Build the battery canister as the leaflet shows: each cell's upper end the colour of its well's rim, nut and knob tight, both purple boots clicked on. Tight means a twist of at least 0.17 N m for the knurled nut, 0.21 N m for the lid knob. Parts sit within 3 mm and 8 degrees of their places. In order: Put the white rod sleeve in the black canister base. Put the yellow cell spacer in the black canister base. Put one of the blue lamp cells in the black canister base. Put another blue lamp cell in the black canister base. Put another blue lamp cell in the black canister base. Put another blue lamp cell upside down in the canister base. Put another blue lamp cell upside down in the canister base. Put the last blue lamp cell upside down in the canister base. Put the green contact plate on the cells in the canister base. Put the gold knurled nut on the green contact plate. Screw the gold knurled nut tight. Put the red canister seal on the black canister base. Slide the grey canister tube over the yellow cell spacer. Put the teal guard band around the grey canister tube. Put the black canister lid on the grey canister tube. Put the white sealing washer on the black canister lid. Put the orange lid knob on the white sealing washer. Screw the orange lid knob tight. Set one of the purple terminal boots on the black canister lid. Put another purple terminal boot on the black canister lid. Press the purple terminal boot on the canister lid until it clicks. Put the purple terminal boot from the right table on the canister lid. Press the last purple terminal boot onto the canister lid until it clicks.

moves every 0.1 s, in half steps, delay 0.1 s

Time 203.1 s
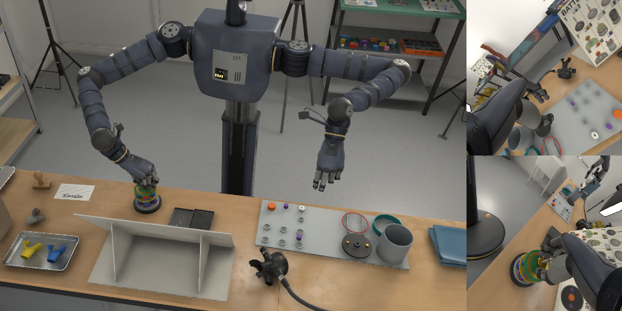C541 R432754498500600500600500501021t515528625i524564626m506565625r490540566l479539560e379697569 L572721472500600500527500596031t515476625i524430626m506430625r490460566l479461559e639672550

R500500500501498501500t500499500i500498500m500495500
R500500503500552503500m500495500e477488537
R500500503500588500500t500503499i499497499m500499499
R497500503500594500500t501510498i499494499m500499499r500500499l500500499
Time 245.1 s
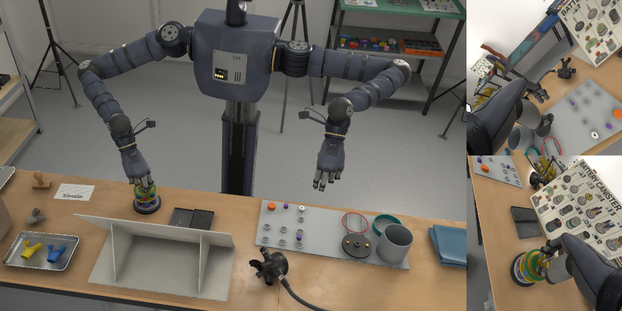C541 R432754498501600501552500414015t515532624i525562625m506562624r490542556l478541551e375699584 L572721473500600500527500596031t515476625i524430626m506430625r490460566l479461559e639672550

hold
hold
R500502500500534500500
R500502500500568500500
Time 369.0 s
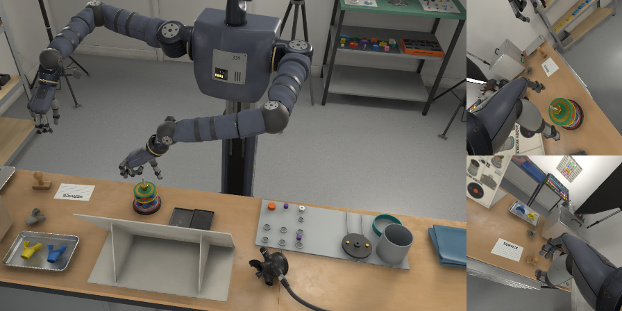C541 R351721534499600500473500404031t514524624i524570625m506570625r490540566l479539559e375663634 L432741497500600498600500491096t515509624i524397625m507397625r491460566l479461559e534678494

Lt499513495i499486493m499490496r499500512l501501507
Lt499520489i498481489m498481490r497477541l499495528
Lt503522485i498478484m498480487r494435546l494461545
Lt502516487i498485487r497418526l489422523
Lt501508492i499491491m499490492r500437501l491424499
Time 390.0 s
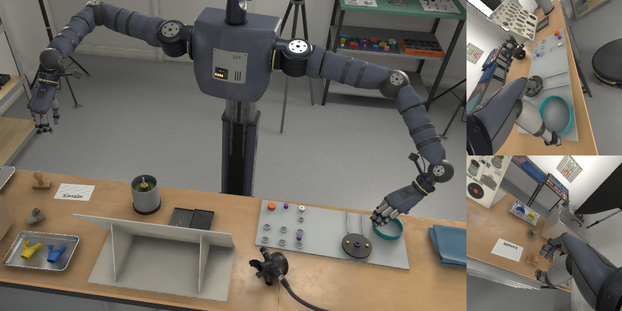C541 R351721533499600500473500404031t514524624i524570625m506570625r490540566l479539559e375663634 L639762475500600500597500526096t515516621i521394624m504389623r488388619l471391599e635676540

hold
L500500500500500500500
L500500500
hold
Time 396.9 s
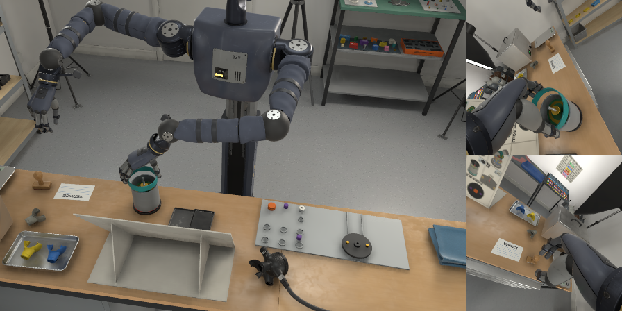C541 R351721534499600500473500404031t514524624i524570625m506570625r490540566l479539559e375663634 L432743497500600500600500509092t515506625i520398625m504399625r488402622l472402606e535685494

hold
L501502501t499485503i499510503m501507501
L500506503496500498500
L498508504495500497500
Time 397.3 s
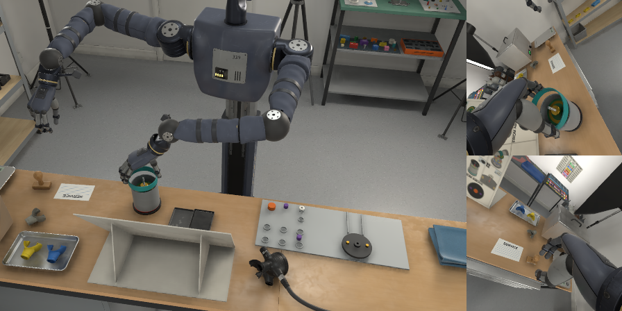C541 R351721534499600500473500404031t514524624i524570625m506570625r490540566l479539559e375663634 L432743497500600500600500509093t515506625i520398625m504399625r488402622l472402606e535685494

L500508506496500496500
L501510504497500497500
L501510501496500498500
L501510501
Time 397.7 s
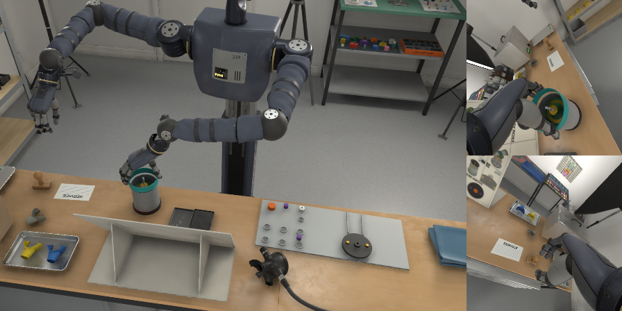C541 R351721534499600500473500404031t514524624i524570625m506570625r490540566l479539559e375663634 L432745498502600497600498509093t514507624i520398626m504399626r488402622l472402606e534685495

L501510501
L500510500t501484502i500509502
L500510500
L501508501
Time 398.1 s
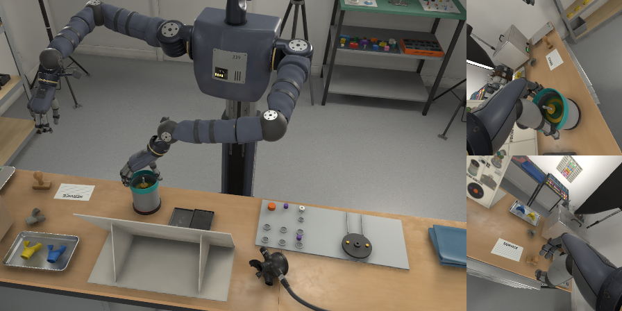C541 R351721534499600500473500404031t514524624i524570625m506570625r490540566l479539559e375663634 L432747498502600496600498509093t514507625i520398626m504399626r488402622l472402606e534686495

hold
L500500500
hold
hold
L500518500
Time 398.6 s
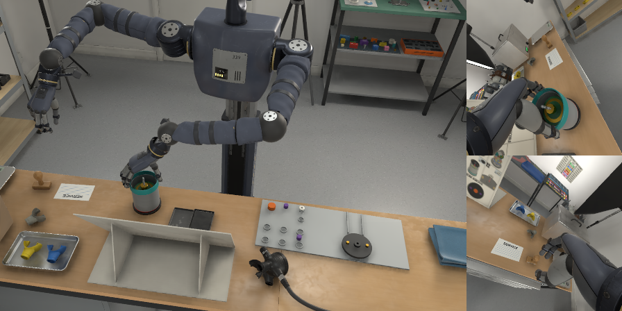C541 R351721534499600500473500404031t514524624i524570625m506570625r490540566l479539559e375663634 L432748498502600496600498509092t515506624i521399626m504399626r488402622l472402606e534687495

L501536501
L501536501
L500528500t501488502i499507501m500505500
L500516500t500496501i500502501m500502500
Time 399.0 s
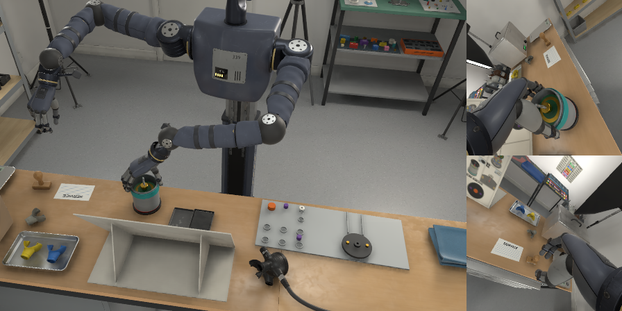C541 R351721534499600500473500404031t514524624i524570625m506570625r490540566l479539559e375663634 L432754498502600496600498509092t515506624i521399626m504399626r488402622l472402606e533691496

Lt500501500i500499500m500499500r500499500l500499500
Lt500501500i500498500m500497500r500497500l500498499
Lt500502499i500498499m500496500r500496500l500497499
Lt501502500i500497499m500495500r500495500l500496498
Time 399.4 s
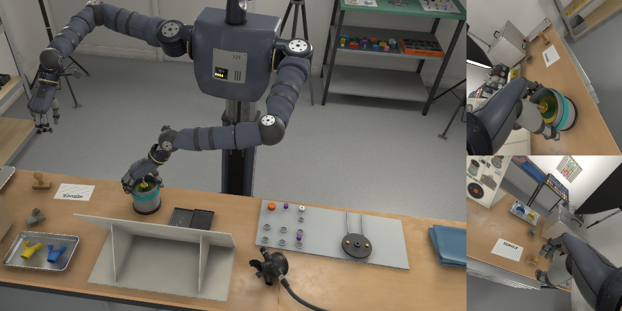C541 R351721534499600500473500404031t514524624i524570625m506570625r490540566l479539559e375663634 L432756498502600496600498509096t514510624i521396625m504398626r488401622l472402606e533692496

Lt501505498i500493497m500495499r500491499l500496497
Lt501505498i500492496r500493499l500494497
Li500495497
Lt500501500i500496497l500496498
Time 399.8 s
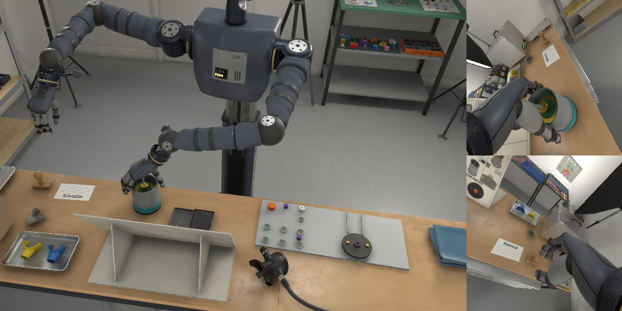C541 R351721534499600500473500404031t514524624i524570625m506570625r490540566l479539559e375663634 L432756498503600496600498509096t515514622i521392623m504392625r488392621l473399604e533692496

Li500496496l499497498
Li500494495
Lt500499500i500499499
Li500502502
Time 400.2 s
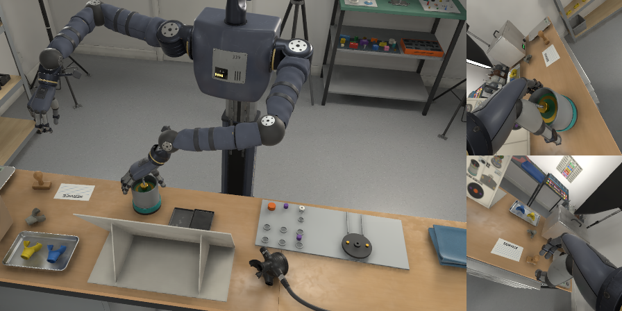C541 R351721534499600500473500404031t514524624i524570625m506570625r490540566l479539559e375663634 L432756498503600496600498509096t515515622i521389621m504392625r488391621l472394601e533692496

hold
Li500504502
hold
L500494500
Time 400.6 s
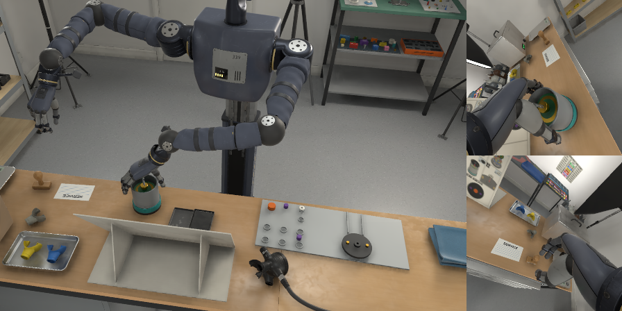C541 R351721534499600500473500404031t514524624i524570625m506570625r490540566l479539559e375663634 L432756498502600496600498509096t515514622i521391623m504392625r488391621l472394601e533692496

L500472500
L504448499e506462489
L519428497
L539422492t500502499i500498499m500498499r500498499l500498499
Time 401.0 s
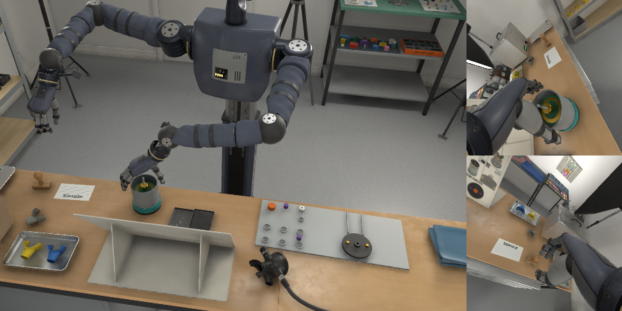C541 R351721534499600500473500404031t514524624i524570625m506570625r490540566l479539559e375663634 L432750498502600496600498509096t515514622i521392623m504392625r488391621l472394601e534688495

L567450485
L590486478
L602506473
L603514475e599500494
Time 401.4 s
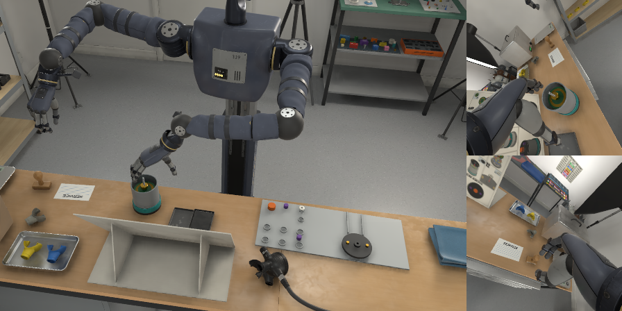C541 R351721534500600500473500404031t514524624i524570625m506570625r490540566l479539559e375663634 L445739495502600495600498509096t515516621i521390622m504390624r488389620l471392600e548682491

L600516477503500500500e598498501
L600514477e599500508
L600516477e596498514
L600516477
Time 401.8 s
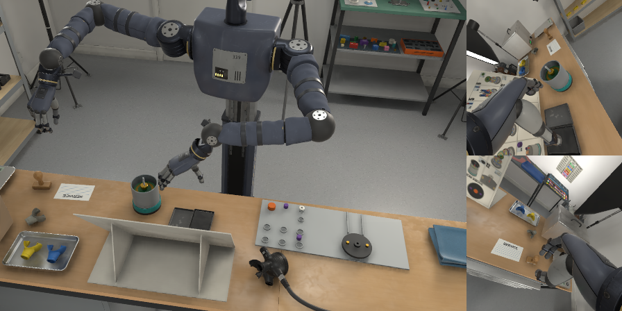C541 R351721533500600500473500404031t514524624i524570625m506570625r490540566l479539559e375663634 L468742489502600496600499509096t515516621i521390622m504390624r488389620l471392600e571682491

L601514474
L601514474
L600516477
L600514477503500500500
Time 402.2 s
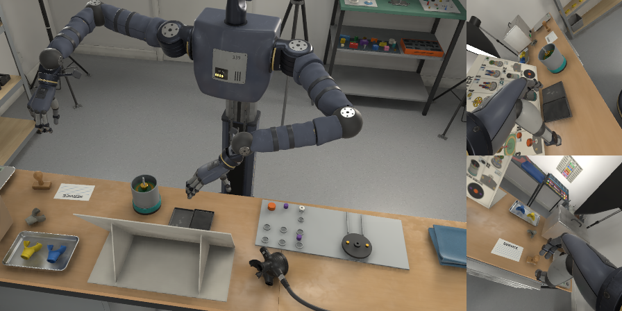C541 R351721533499600500473500404031t514524624i524570625m506570625r490540566l479539559e375663634 L490746483502600496600499509096t515516621i521390622m504390624r488389620l471392600e591682496

L599514476e574494544
L599514476e567492545
L599514476e560496546
L601516474e557498548
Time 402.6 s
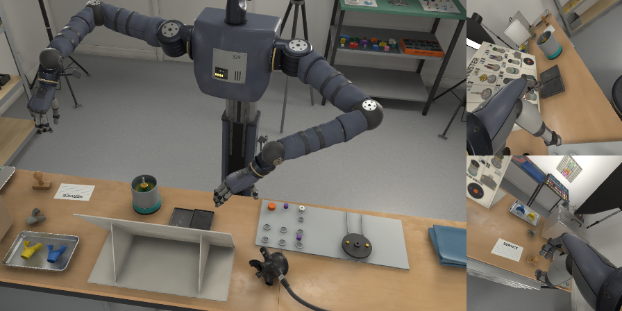C541 R351721534499600500473500404031t514524624i524570625m506570625r490540566l479539559e375663634 L513749478501600497600499509096t515516621i521390622m504390624r488389620l471392600e609681506

L601514474e551498548
L600514477e543498545
L600514477503500500500e539496543
L600516477e532498539
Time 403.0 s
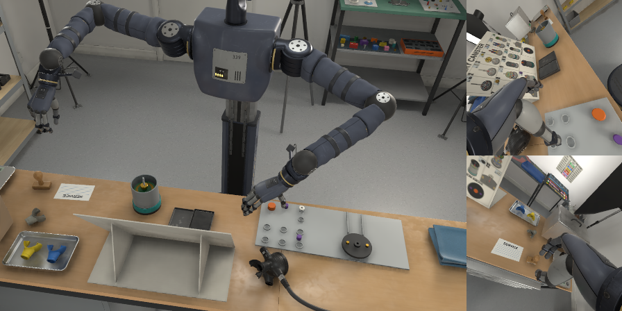C541 R351721534499600500473500404031t514524624i524570625m506570625r490540566l479539559e375662634 L535752473501600497600499509096t515516621i521390622m504390624r488389620l471392600e620681517

L601514474e527494533
L601514474
L599514476
L600516477
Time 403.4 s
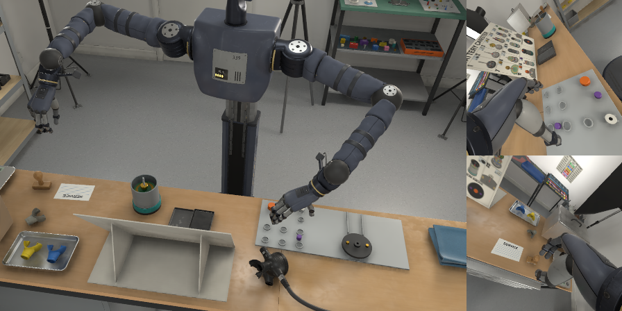C541 R351721534499600500473500404031t514524624i524570625m506570625r490540566l479539559e375663634 L558755467501600498600500509096t515516621i521390622m504390624r488389620l471392600e627680525

L599514476
L601514474500500500500
L599514476
L599514476
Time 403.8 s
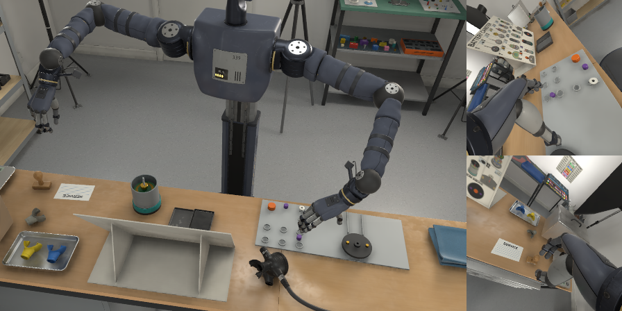C541 R351721534499600500473500404031t514524624i524570625m506570625r490540566l479539559e375663634 L580758462500600499600500509096t515516621i521390622m504390624r488389620l471392600e629680529

L599516476501502499500
L593514478e484512476
L575510481e484508479
L552508486500498500500e487508485
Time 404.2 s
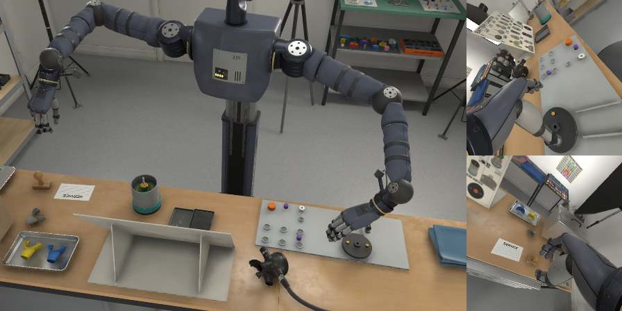C541 R351721534499600500473500404031t514524624i524570625m506570625r490540566l479539559e375663634 L602761456500600499600500508096t515516621i521390622m504390624r488389620l471392600e627683527

L527506494
hold
hold
hold
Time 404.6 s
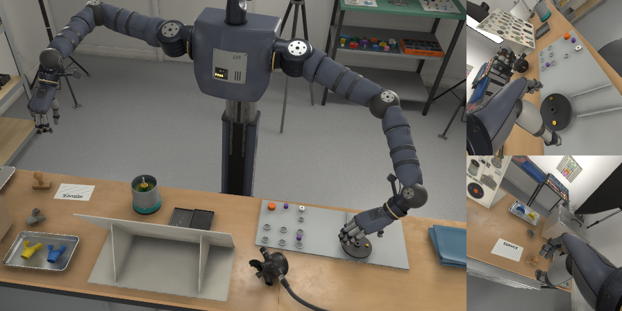C541 R351721534499600500473500404031t514524624i524570625m506570625r490540566l479539559e375663634 L609763454499600500600501509096t515516621i521390622m504390624r488389620l471392600e626684524

hold
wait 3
L499500499
hold
hold
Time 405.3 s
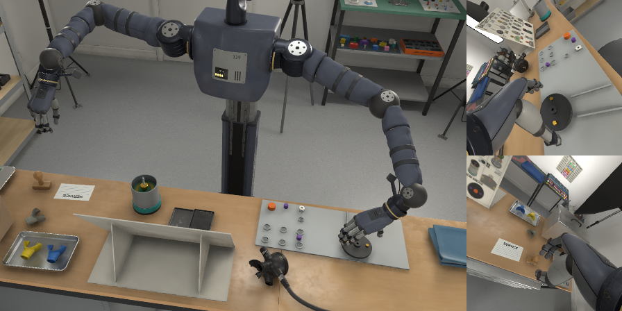C541 R351721534499600500473500404031t514524624i524570625m506570625r490540566l479539559e375663634 L609763454500600499600500509096t515516621i521390622m504390624r488389620l471392600e626684524

hold
L501522501
L501542501501502499500
L497546500
L499540499t500497502i500505503m500505502r500505502l501506504
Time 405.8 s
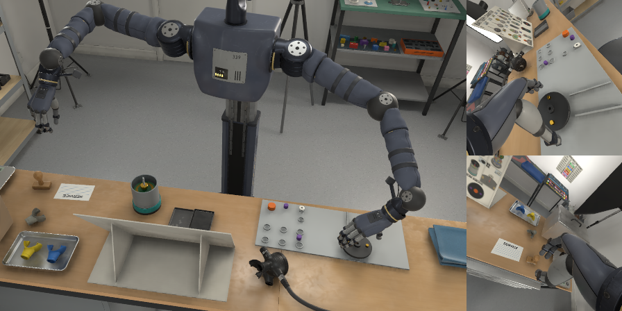C541 R351721534499600500473500404031t514524624i524570625m506570625r490540566l479539559e375663634 L609767454500600500600500508096t515516621i521390622m504390624r488389620l471392600e624687523

L500528500t500496503m500506502r500506502
L500512500t500495502i500505502m500506501
Lt500494502i500503501m500505500r500505500l500502501
Li500502501m500505500r500505500l500503502
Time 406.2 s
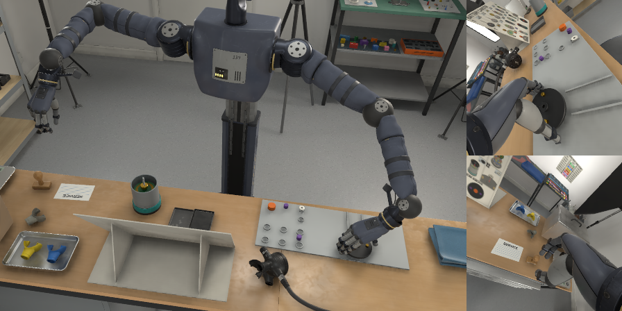C541 R351721533499600500473500404031t514524624i524570625m506570625r490540566l479539559e375663634 L609774454500600500600500508096t515513623i521395624m504395625r488395622l472398603e621690521

Li500507501m500505500r500505500
L500500500t500498500m500505500r500505500l500499500
Lt500494500m499500500r500505500l500501501
L501500501t500494501i500499500m500501500r500504500l500504502
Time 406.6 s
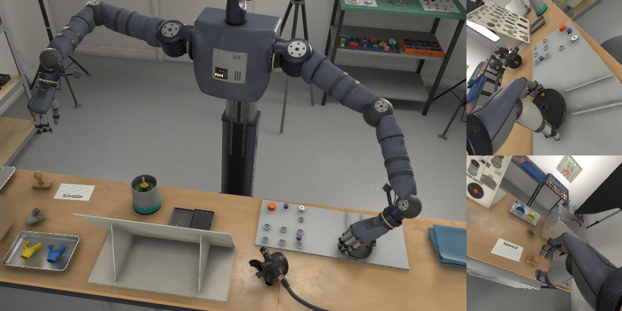C541 R351721534499600500473500404031t514524624i524570625m506570625r490540566l479539559e375663634 L609773454500600500600500508093t515509624i521401626m504401625r488401622l472400605e621690521

Lt500487503i500503501m500503500
Lt500481504i500510503m500507501
Lt500480503i500512502
Lt500480503i500513502m500508501r500501500l500501501
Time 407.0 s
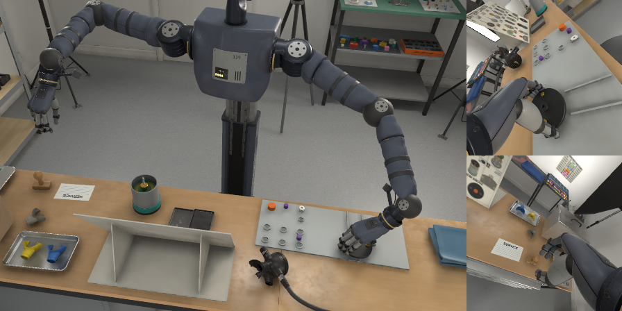C541 R351721534499600500473500404031t514524624i524570625m506570625r490540566l479539559e375663634 L609774454500600500600500508091t515506625i521400626m504400625r488405622l472403606e621690521

L496488501m501508500
L489464502
L464454508
L428464519500502500500
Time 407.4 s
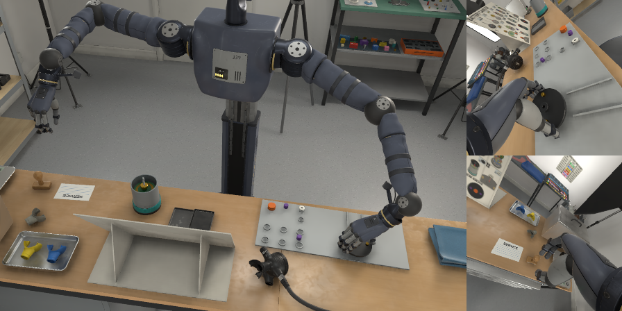C541 R351721533499600501473500404031t514524624i524570625m506570625r490540566l479539559e375663634 L608770454501600500600499508090t515506625i521401626m504401626r488405621l472405607e623688522

L404474524500504500500e517474517
L397478525501504501500e509478508
L395480524501504501500
L398482524
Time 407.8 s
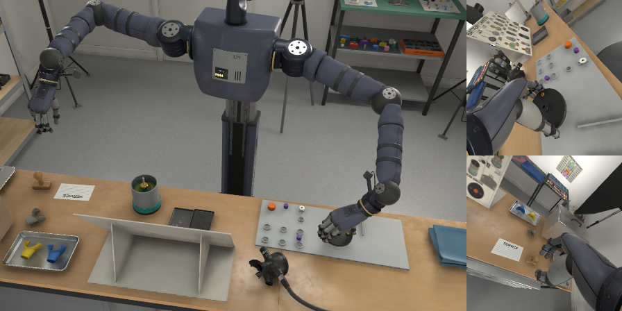C541 R351721534499600500473500404031t514524624i524570625m506570625r490540566l479539559e375663634 L589763459501600500600499505090t515506625i521401626m504401626r488405621l472405607e627682526

L399482526500504503500
L398480524
L398480524500504500500
L398480524500504500500e482496473
